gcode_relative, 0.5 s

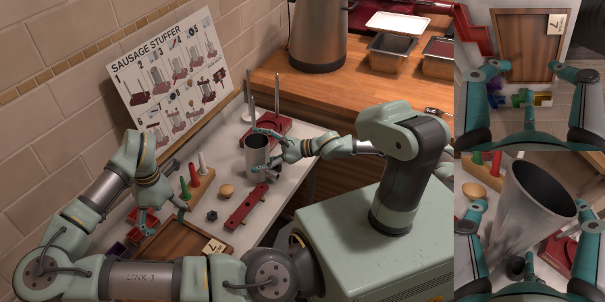R 584 17 90, 55 78 -31, 82 -58 0, 142, tips 0 -79 147, 69 40 146, -68 40 147. L 342 377 211, 0 0 -100, -39 -92 0, 69, tips 0 43 146, 37 -21 146, -37 -21 146. Base. Camera -240 324 921, 72 -17 -68, -31 -95 -10

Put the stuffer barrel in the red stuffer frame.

T1 G91 G1 X5.9 Y7.7 Z-3.7 A0.0 B0.0 C0.0 S141.8
T2 G91 G1 X0.0 Y0.0 Z0.0 A0.0 B0.0 C0.0 S69.4
